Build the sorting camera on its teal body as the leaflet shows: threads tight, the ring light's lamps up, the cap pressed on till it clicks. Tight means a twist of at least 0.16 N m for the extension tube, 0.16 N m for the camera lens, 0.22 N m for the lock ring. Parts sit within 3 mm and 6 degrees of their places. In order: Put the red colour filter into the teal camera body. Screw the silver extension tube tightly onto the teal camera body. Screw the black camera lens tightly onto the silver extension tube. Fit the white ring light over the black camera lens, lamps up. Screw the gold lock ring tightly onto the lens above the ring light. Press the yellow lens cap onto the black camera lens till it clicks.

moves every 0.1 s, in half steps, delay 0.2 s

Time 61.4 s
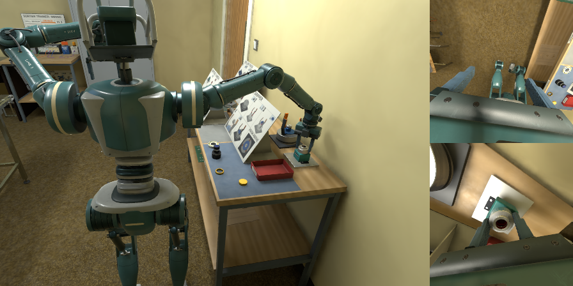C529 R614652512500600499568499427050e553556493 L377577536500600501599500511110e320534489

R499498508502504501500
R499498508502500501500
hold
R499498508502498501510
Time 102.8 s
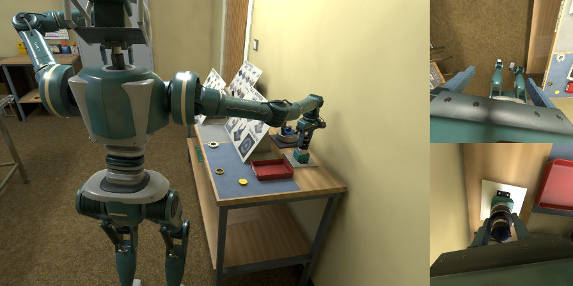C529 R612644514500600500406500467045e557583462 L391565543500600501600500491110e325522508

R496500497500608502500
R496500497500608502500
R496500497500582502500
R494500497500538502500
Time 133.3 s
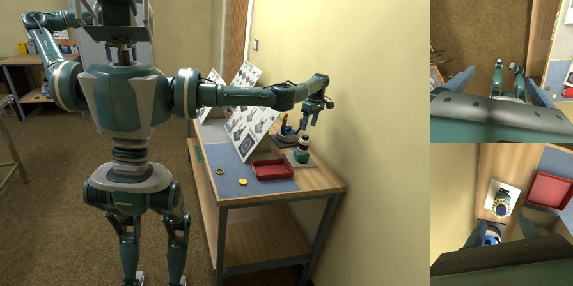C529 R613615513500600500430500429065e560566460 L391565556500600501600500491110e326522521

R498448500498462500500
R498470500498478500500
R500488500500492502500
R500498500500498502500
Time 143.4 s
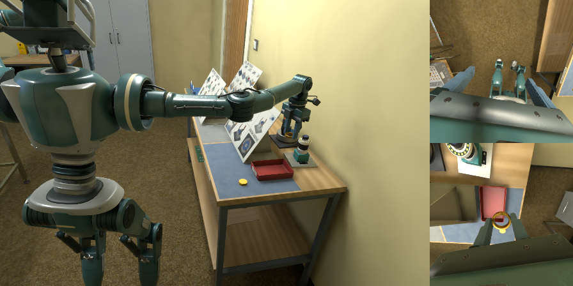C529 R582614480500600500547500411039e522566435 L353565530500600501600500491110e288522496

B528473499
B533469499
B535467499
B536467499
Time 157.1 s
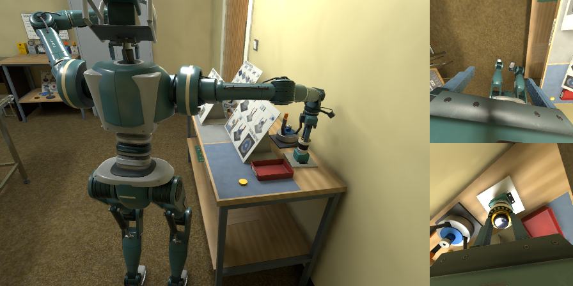C529 R612636513500600500460500408039e560562462 L392565565500600501600500490110e326522530

R500500498498608502500
R498500498500610502500
R499500496500610502500
R499500496498608502500
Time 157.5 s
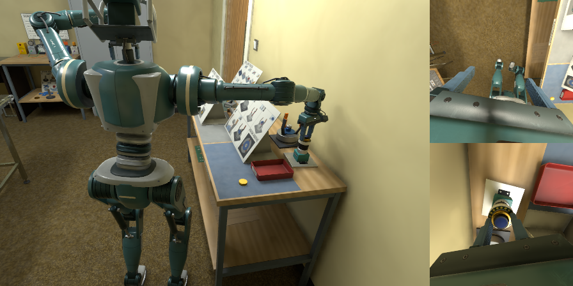C529 R612636513501600501406501467039e560562462 L392565565500600501600500490110e326522530

R499498496497608504500
R496498497499610504500
R496498497500608502500
R496498497500610502500
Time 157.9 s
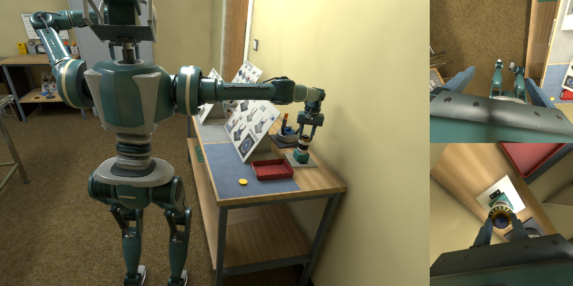C529 R613636513501600500412501547039e560562462 L392565565500600501600500490110e326522530

R496498497502608502500e502504498
R496498497502608502500
R496498497502608502500
R494498499502608502500
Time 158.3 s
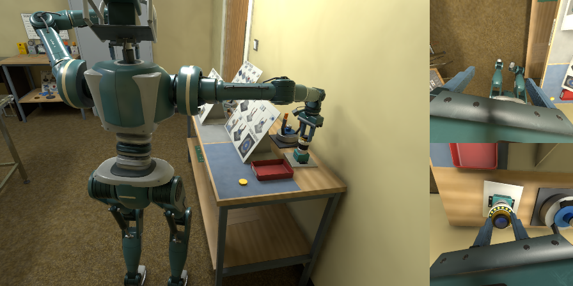C529 R613636513501600500475500597039e560562462 L392565565500600501600500490110e326522530

R496498499502608502500
R496498499502608502500
R496498499502608502500
R496498501502610502500
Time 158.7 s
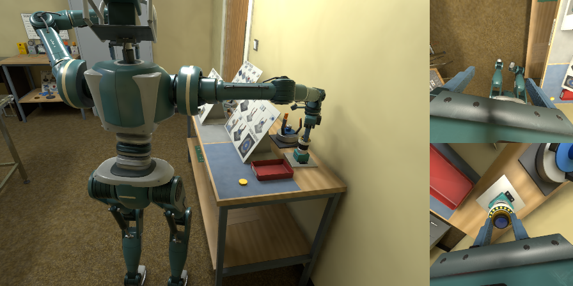C529 R613636513501600500554500584039e560561462 L392565565500600501600500490110e326522530

R496498501502608502500
R496498501502606502500e501504496
R498498502500606502500
R498498502500610502500
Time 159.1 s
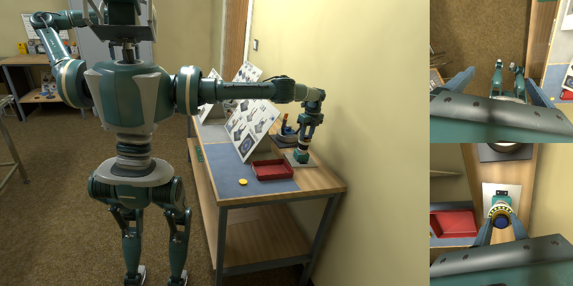C529 R613636513500600500598500518039e560561462 L392565565500600501600500490110e326522530

R498498502500602500500
R498498502502562500500
R500498502502522500500
hold
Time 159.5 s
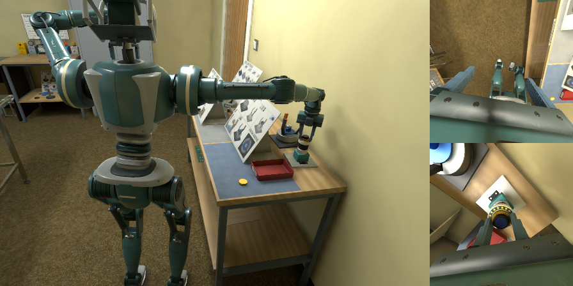C529 R612636513501600500588499452039e560561462 L392565565500600501600500490110e326522530

hold
R500498502500498500510
hold
R500498502502500500500
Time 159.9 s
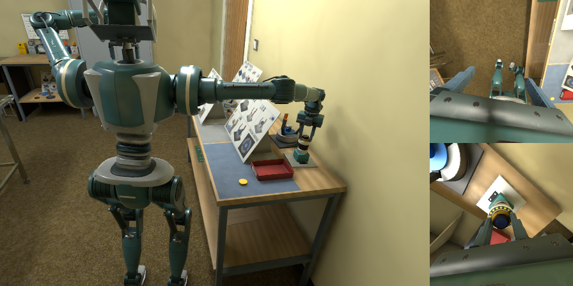C529 R612636513501600500587499451039e560561462 L392565565500600501600500490110e326522530

hold
R500500498500492500500
R500500498500454500500
R500500500500414500500
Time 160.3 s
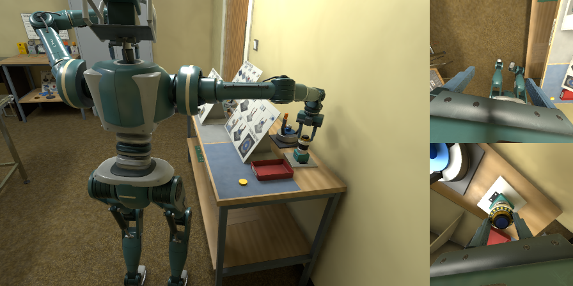C529 R612636513500600500588500453049e560561462 L392565565500600501600500490110e326522530

R500500500500396500500
R498500500500390500500
R500500500500392498500
R500500500500392498500
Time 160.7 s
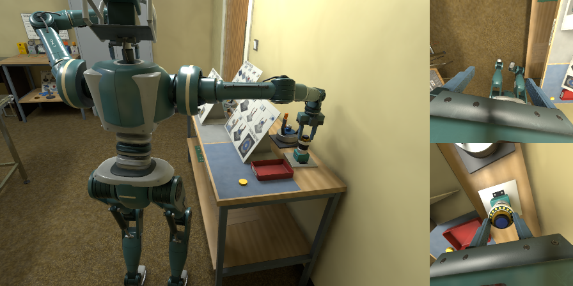C529 R612636513500600500597500524049e560561462 L392565565500600501600500490110e326522530

R500500500498392500500
R500500500500392500500e500508498
R500500500500390500500
R500500500500390498500
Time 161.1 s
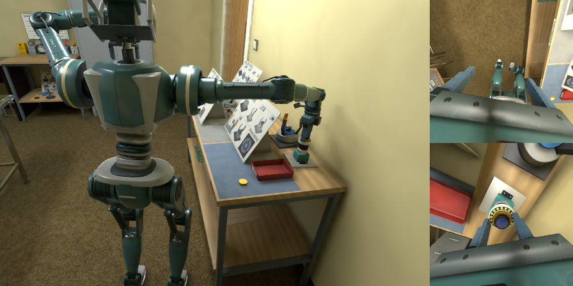C529 R612636513499600500549500587049e560562462 L392565565500600501600500490110e326522530

R500502500500392498500
R500500500500394500500
R500500500500392500500
R500500500500392498500
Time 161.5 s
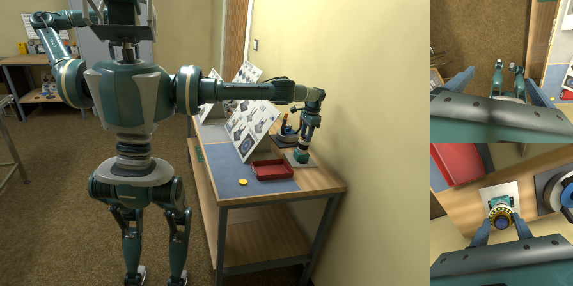C529 R612636513500600500469500595049e560562462 L392565565500600501600500490110e326522530

R500500500500392498500
R500500498500392500500
R500500500500392500500
R500500500500392500500
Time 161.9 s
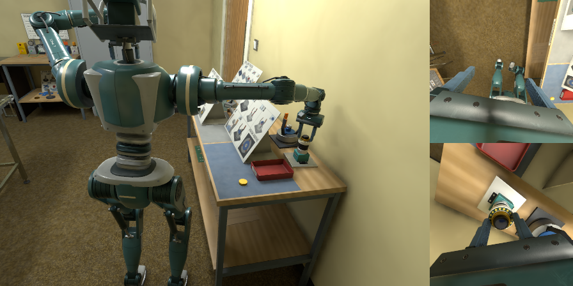C529 R612636513500600500409500541049e560562462 L392565565500600501600500490110e326522530

R500500500500392500500e500506498
R500500500500392500500
R500500500500392500500
R500500500500392500500
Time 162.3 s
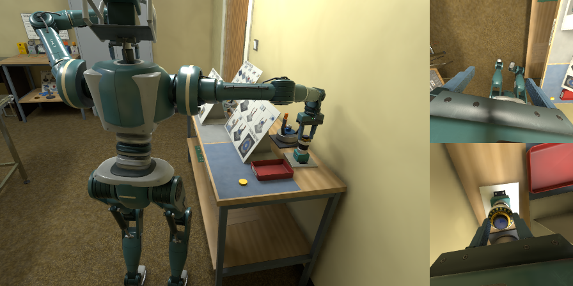C529 R612636513500600500408500461049e560562462 L392565565500600501600500490110e326522530

R500500500500392500500
R500500500500392500500
R500500500500392500500
R500500500500390500500
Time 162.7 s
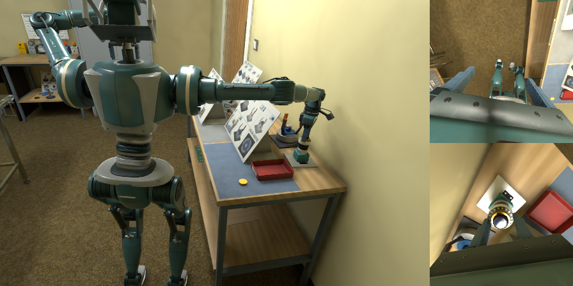C529 R612636513500600499466499406049e560562462 L392565565500600501600500490110e326522530

R500500500502392500500
R500500500502400500500
R500500500500438498500
R500500500
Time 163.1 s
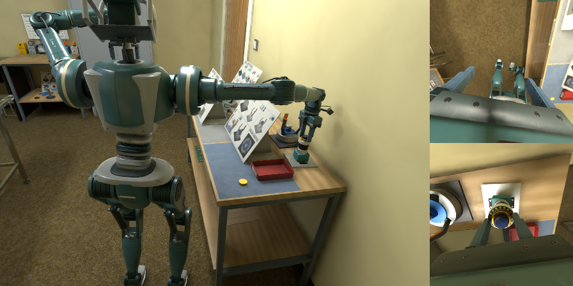C529 R612636513500600500544500410049e560562462 L392565565500600501600500490110e326522530

R500500500500496500500
R500500500500500500460
R500500500500500500460
R500500500500500500460
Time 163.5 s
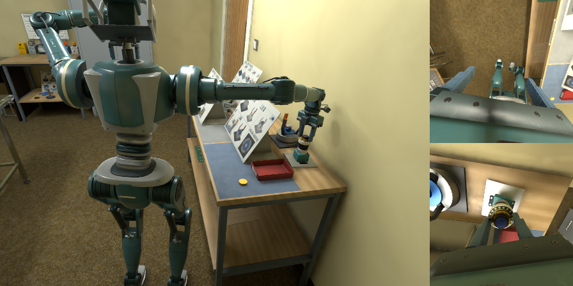C529 R612636513500600500553500415044e559562462 L392565565500600501600500490110e326522530

R500500500500502500490
R500500500500508500490e502506500
R500500500500546500490e502506500
R500500500500586502500
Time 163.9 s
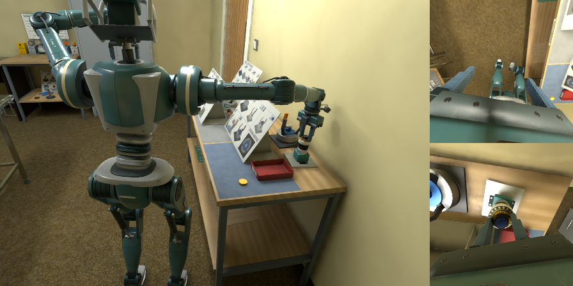C529 R612636513500600500551500414038e559562462 L392565565500600501600500490110e326522530

R500500500500604502500
R500500500500608500500
R500500498500608500500
R500500498500610502500
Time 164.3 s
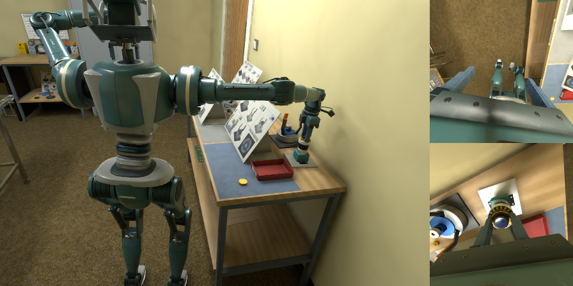C529 R612636513500600500481500402038e560562462 L392565565500600501600500490110e326522530

R500500498500610502500
R500500498498606502500e500506500
R500500498498608502500
R499500496500608502500
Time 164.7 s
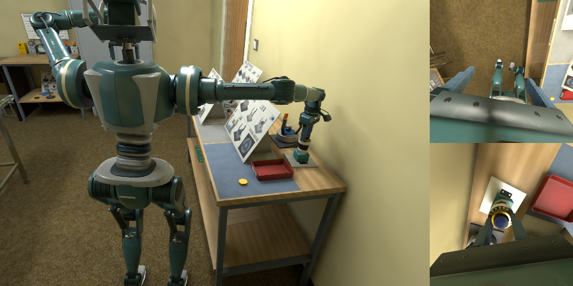C529 R612636513500600500415500448038e560562462 L392565565500600501600500490110e326522530

R499500496500608502500
R499500496498608502500
R496500497499610504500
R496500497499608504500
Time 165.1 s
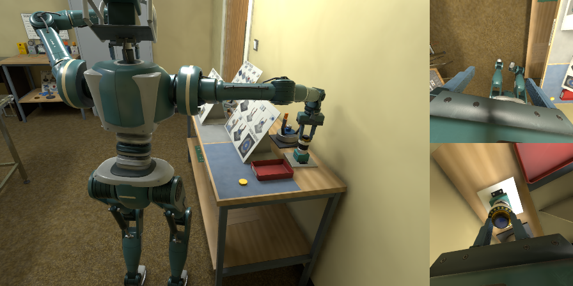C529 R613636513501600500404501527038e560562462 L392565565500600501600500490110e326522530

R496500497500608502500
R496500497500608502500
R496500497499608504500e500508498
R496500497499608504500
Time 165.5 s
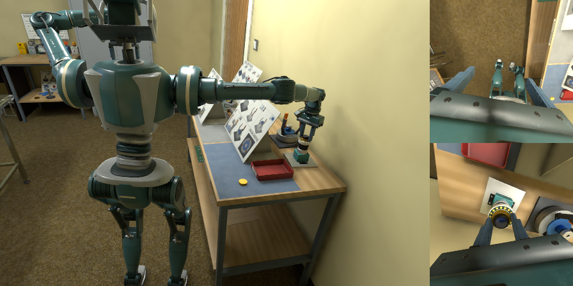C529 R613636513501600500455500589038e560561462 L392565565500600501600500490110e326522530

R496498499502608502500
R496498499500608502500
R496498499500608502500
R496498499500608502500
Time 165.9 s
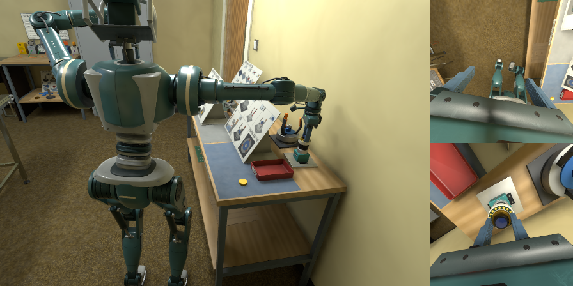C529 R613636513500600500535500594038e560562462 L392565565500600501600500490110e326522530

R496498501500610502500
R496498501500608502500
R496498501502608502500
R498498502502608502500
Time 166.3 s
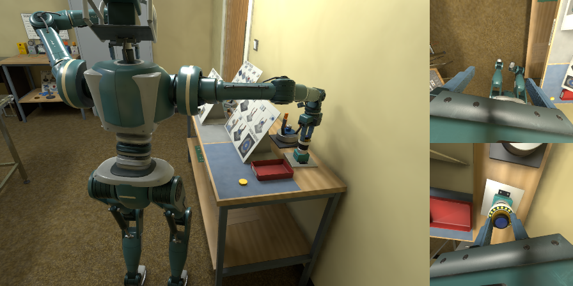C529 R613636513500600500593500538038e560561462 L392565565500600501600500490110e326522530

R498498502500608502500
R498498502500602502500
R498498502502564500500
hold
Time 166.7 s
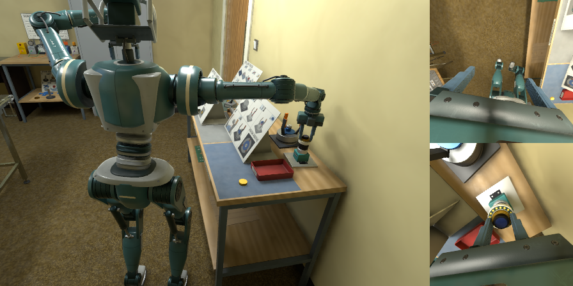C529 R612636513500600500592499460038e560561463 L392565565500600501600500490110e326522530

hold
hold
R500498502500500502511
hold
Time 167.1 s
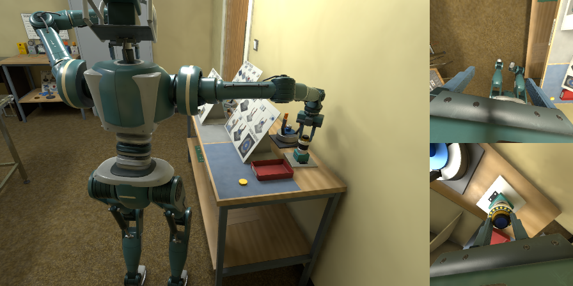C529 R612636513501600500587499452038e559560462 L392565565500600501600500490110e326522530

hold
hold
R500500498500474500500
R500500498500430500500e497506492
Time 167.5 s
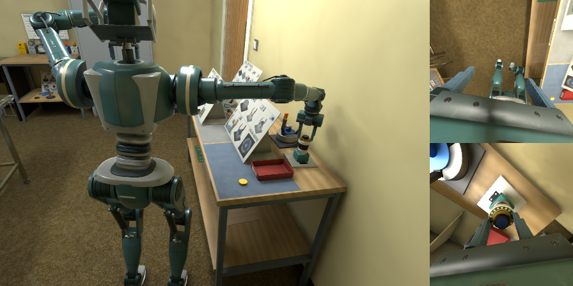C529 R612636513500600500587500452049e560561463 L392565565500600501600500490110e326522530

R500500500500400500500
R500500502502388500500
R500502500500388498500
R500500500500388498500
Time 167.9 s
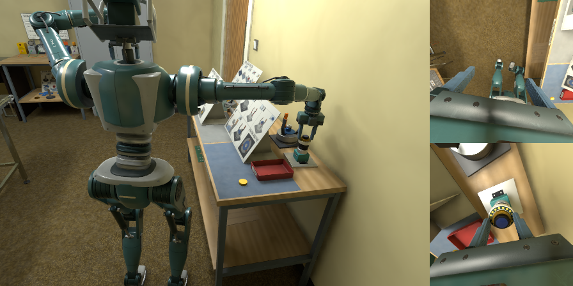C529 R612636513500600500599500516049e560562462 L392565565500600501600500490110e326522530

R500500500500388500500
R500500500500388500500
R500500500500388498500
R500500500500390498500
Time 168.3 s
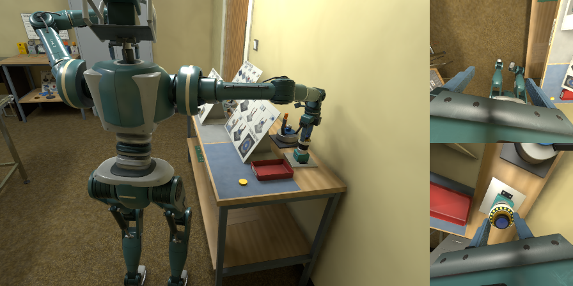C529 R612636513500600500553500585049e560562462 L392565565500600501600500490110e326522530

R500500500500388500500
R500500500500388500500
R500500500500388500500
R500500500500388498500e501506496
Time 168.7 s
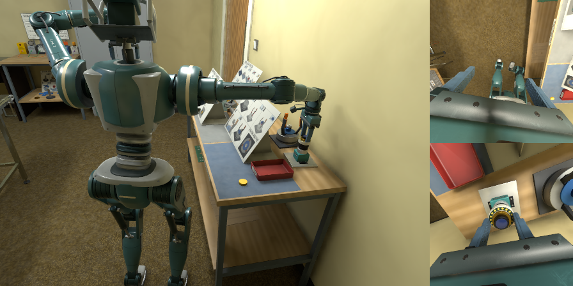C529 R612636513500600500471500596049e560562462 L392565565500600501600500490110e326522530

R500500500500414498460
R500500500500460500460
R500500498500490500460
R498500500500500500460
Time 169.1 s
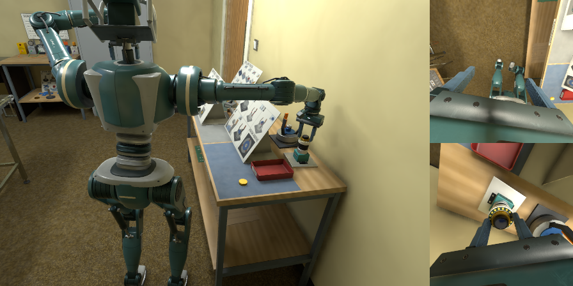C529 R612636513500600500422500563040e560562462 L392565565500600501600500490110e326522530

hold
hold
R500500500500526502500
R500500500500570502500
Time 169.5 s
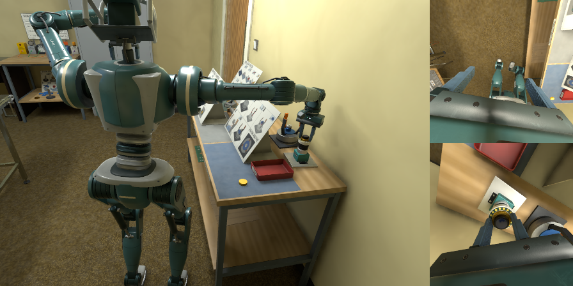C529 R612636513500600500422500562039e560562462 L392565565500600501600500490110e326522530

R498500500500602500500
R500500500500610500500
R500500500500612502500
R500500500500610500500
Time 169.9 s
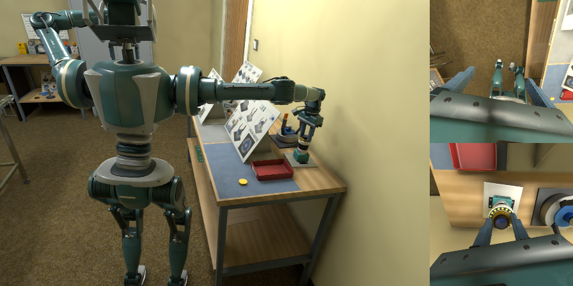C529 R612636513500600500478500597039e560562462 L392565565500600501600500490110e326522530

R500500500500610500500
R500500500500612500500
R500500500500612500500
R500500498502612500500e503506496
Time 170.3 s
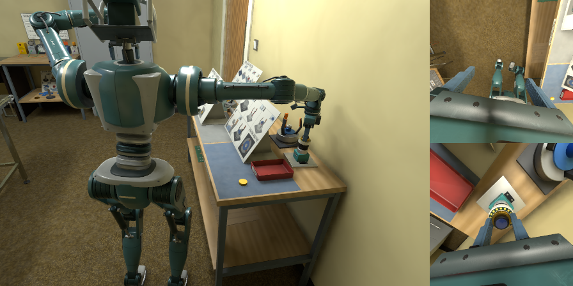C529 R612636513500600500558500582039e560561463 L392565565500600501600500490110e326522530

R498500498502612502500
R498500498500614502500
R498500498498614502500
R498500498498616502500
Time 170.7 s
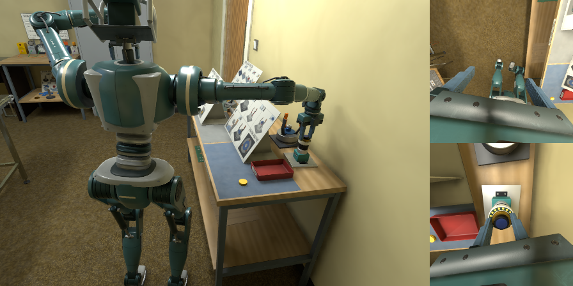C529 R612636513500600501599500512039e560562462 L392565565500600501600500490110e326522530

R498498500500590502500
R498496500500544500500
hold
hold
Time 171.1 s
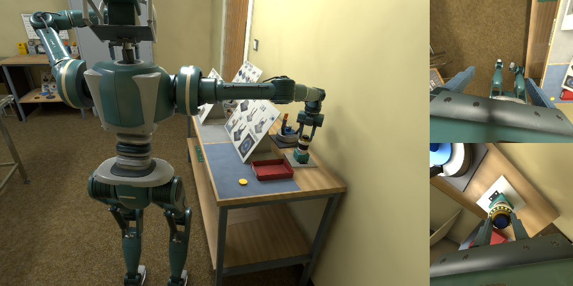C529 R612636513500600500588500453039e559561462 L392565565500600501600500490110e326522530

R500496502502504500516
hold
R500496500
hold
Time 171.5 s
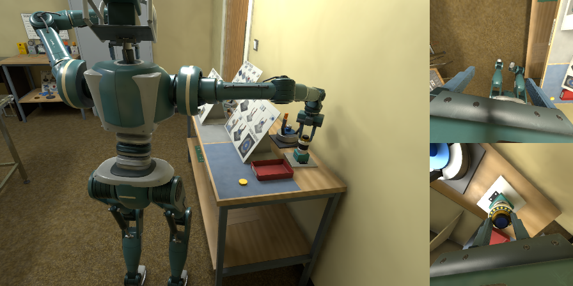C529 R612635513500600500588500452050e559561462 L392565565500600501600500490110e326522530

R500498500500498500500
R500488500500480500500
R500476500500460500500
R498466500500440500500
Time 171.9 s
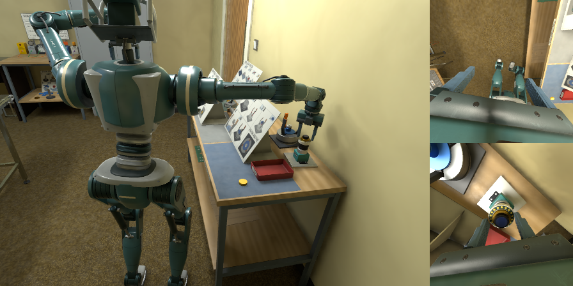C529 R612634513500600501590500457055e559561462 L392565565500600501600500490110e326522530

R498458500498424500504
R500454498498420500500
R500456500500424500500
R500466500500438500500
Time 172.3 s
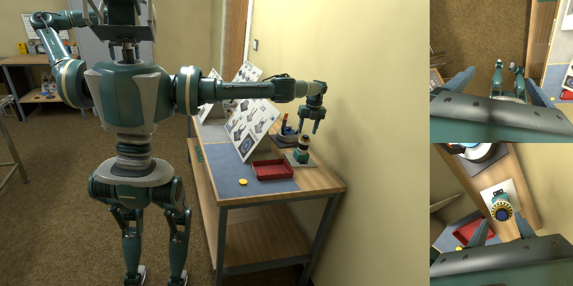C529 R612625513500600500600500508059e559559460 L392565565500600501600500490110e326522530

R500476500500456500500
R500488500500478500500
hold
R500500500
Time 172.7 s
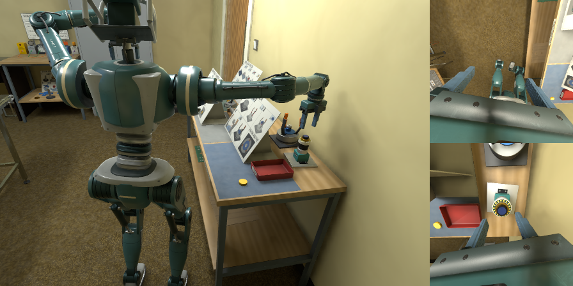C529 R612620513500600500591500542059e559558460 L392565565500600501600500490110e326522530

hold
B499501499
B496505493
B491512482
B485520470
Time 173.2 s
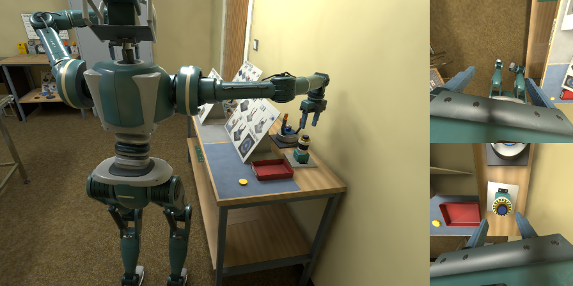C529 R612620511500600500591500541059e558558458 L392565565500600500599500490110e326522531

B480526461
B478530455
B477532452
B478530454
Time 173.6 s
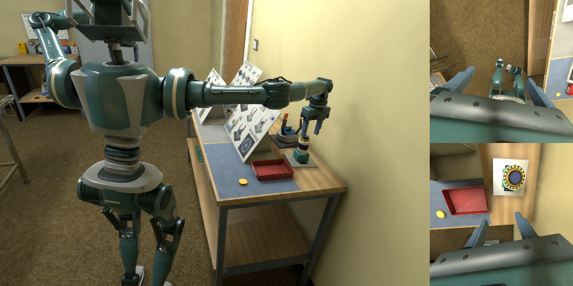C529 R604620483500600500595500530059e545558437 L392565561500600501598500479110e323522534

B480526460
B485520469
B490513480
hold
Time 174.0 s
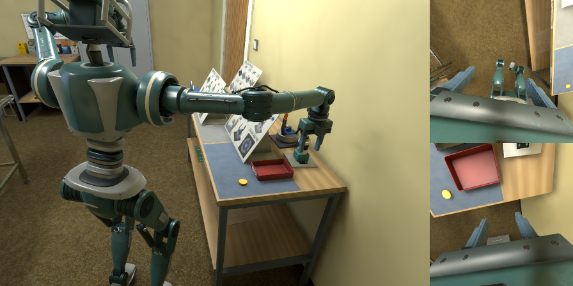C529 R592619453500600500598500518059e527558415 L391565556500600501594500467110e319522539

hold
hold
hold
hold
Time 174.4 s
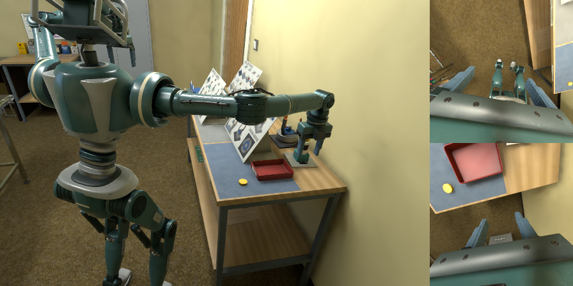C529 R591620451500600500599500517059e526558413 L391565557500600501594500466110e319522540

hold
hold
R481512506500490500500
R455526513500480500500
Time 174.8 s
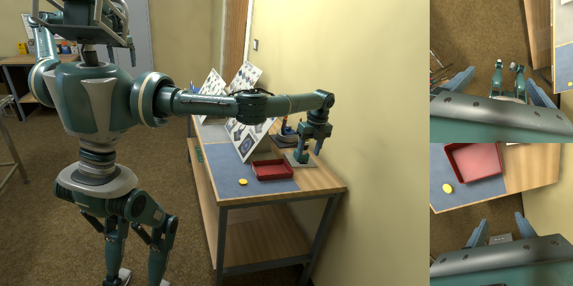C529 R591620451500600500599500517059e526558413 L391565556500600501594500466110e319522540

R432540518500470500500
R416552524500464500500
R407558527500460500500
R405558527500458500500
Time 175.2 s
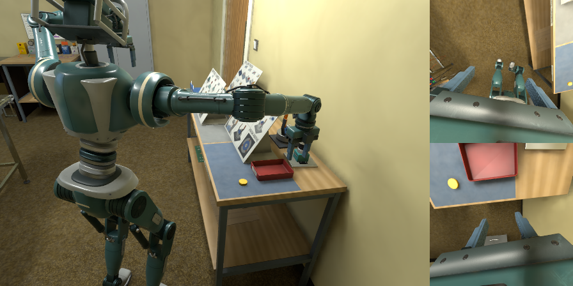C529 R577628454500600500593500538059e522553407 L391565556500600501594500466110e319522540

R405556527500458500500
R405558529500456502500e495498493
R403560530500456502500e502506500
R405558529500458500500e507508507
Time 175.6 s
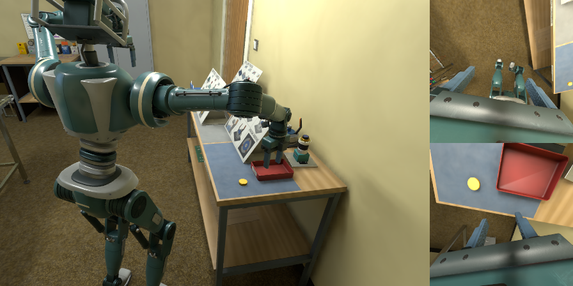C529 R555641460500600500575500566059e519550404 L391565556500600501594500466110e319522540

R411556527500458500500
R418554524500462500500
R447546514500474500500
R475536507500486502500
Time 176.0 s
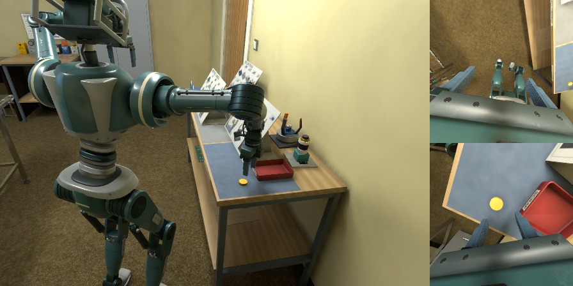C529 R536653466501600500551500586059e522553407 L391565556500600501594500465110e319522540

R490522503500492502500
R498508502
hold
hold
